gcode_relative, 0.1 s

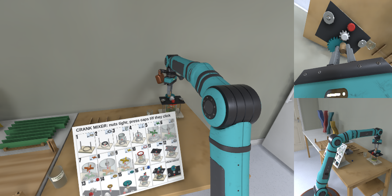R 815 150 978, 0 0 -100, -86 50 0, 20. Base. Camera -66 252 1393, 88 6 -47, 7 -100 -1

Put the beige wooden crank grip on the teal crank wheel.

G91 G1 X0.1 Y-0.1 Z-0.6 A0.0 B0.0 C0.0 S0.0
